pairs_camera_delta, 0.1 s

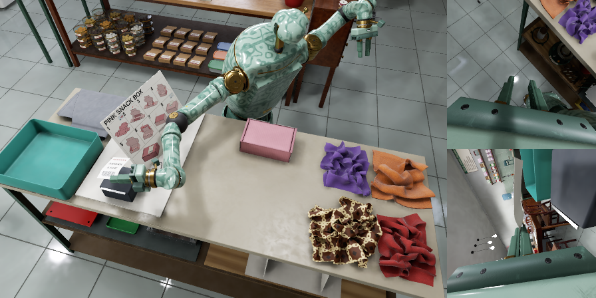R -385 107 1122, -100 3 6, 7 61 79, 0. L 660 -447 1500, 16 90 41, -94 26 -21, 30. Base. Camera 1927, 0 -62 -78

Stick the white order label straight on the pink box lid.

R: position x=+12 y=+17 z=-15 rotation rx=+0.0 ry=-3.1 rz=-3.9 grip=+1 | L: position x=+0 y=+0 z=+0
